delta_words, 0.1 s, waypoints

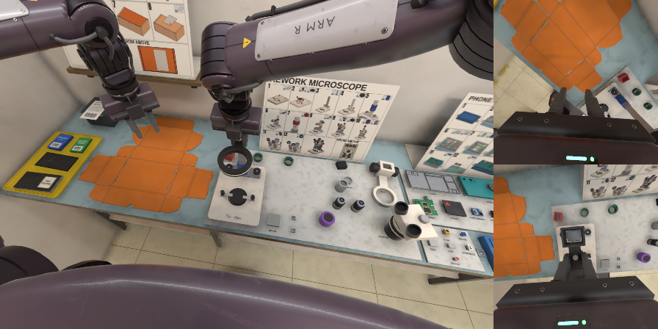R -20 421 371, 3 98 17, 99 0 -17, 21. L -275 409 399, 0 100 0, 85 0 52, 36. Base. Camera 673, 0 82 57, 100 0 0

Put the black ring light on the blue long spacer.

R down 3 cw 1 close 11 L right 0 B500500500
